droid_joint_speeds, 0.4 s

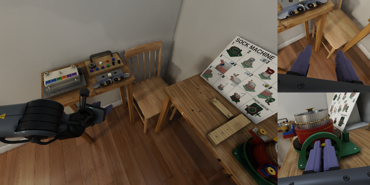R joints 88 129 -139 96 44 55 -97, 242 -615 94, 94 35 -1, 35 -94 1, 8. L joints 118 55 -118 137 -56 -37 -26, 494 196 148, 73 -13 -67, -17 -98 0, 50. Torso joints 509. Base. Camera 234 7 624, 60 6 -80, 11 -99 0

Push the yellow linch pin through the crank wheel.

[0.08, -0.02, -0.08, -0.06, 0.01, 0.02, -0.02, 1.00, 0.00, -0.01, 0.00, 0.00, 0.00, 0.00, 0.01, 0.47, 0.000, 0.000, 0.000, 0.000]
